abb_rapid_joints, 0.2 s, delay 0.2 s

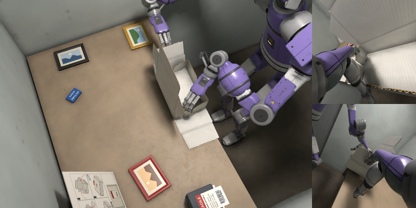R joints 41 56 -19 83 118 -84 -87, 422 -273 913, 2 40 -92, 4 91 40, 96, tips 15 -13 123, 21 105 125, 4 104 126, -13 107 121. L joints 53 17 -69 116 -8 -114 89, 409 29 861, 9 4 -100, -88 -46 -10, 96, tips 14 37 106, 21 -129 106, 3 -130 108, -12 -131 104. Torso joints 465. Base. Camera 835 549 2092, -18 -41 -90, -91 41 0
T_ROB_R: MoveAbsJ [41.5,55.7,-19.4,82.5,118.4,-83.6,-87.0], vmax, fine, tool0;
T_ROB_R: g_MoveTo 96.0;
T_ROB_R: Set_thumb [15.2,-12.5,122.8];
T_ROB_R: Set_index [21.4,104.5,124.6];
T_ROB_R: Set_middle [4.2,104.3,126.1];
T_ROB_R: Set_ring [-12.8,106.8,121.5];
T_ROB_L: MoveAbsJ [52.8,17.1,-68.6,116.2,-8.5,-113.9,88.7], vmax, fine, tool0;
T_ROB_L: g_MoveTo 96.0;
T_ROB_L: Set_thumb [13.9,36.6,105.6];
T_ROB_L: Set_index [21.2,-129.5,106.5];
T_ROB_L: Set_middle [2.5,-130.2,108.3];
T_ROB_L: Set_ring [-12.1,-131.1,104.3];
Set_torso [464.8];
Set_base [0.0,0.0,0.0];

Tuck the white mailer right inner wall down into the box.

T_ROB_R: MoveAbsJ [44.7,56.8,-22.8,94.4,110.6,-78.7,-74.1], vmax, fine, tool0;
T_ROB_R: Set_thumb [15.2,-12.6,122.7];
T_ROB_R: Set_index [21.4,105.0,124.5];
T_ROB_R: Set_middle [4.4,106.6,125.6];
T_ROB_R: Set_ring [-12.7,106.9,121.4];
T_ROB_L: MoveAbsJ [52.6,17.0,-68.4,115.9,-8.0,-113.7,88.7], vmax, fine, tool0;
T_ROB_L: Set_thumb [15.8,36.2,106.8];
T_ROB_L: Set_index [21.3,-129.5,106.4];
T_ROB_L: Set_middle [4.1,-130.0,108.7];
T_ROB_L: Set_ring [-12.1,-131.0,104.4];
